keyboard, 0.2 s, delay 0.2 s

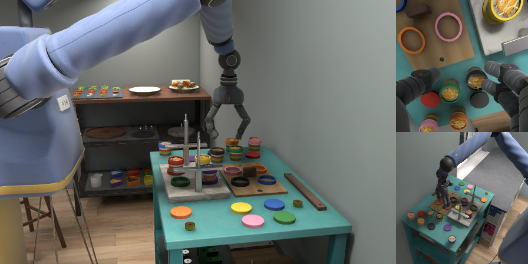R 105 399 1383, -1 100 0, -98 -1 21, 63, tips 0 -44 176, 15 42 178, -15 42 178. Base. Camera 530, 0 27 96, 100 0 0

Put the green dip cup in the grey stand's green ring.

> d15 f14 w30 e12
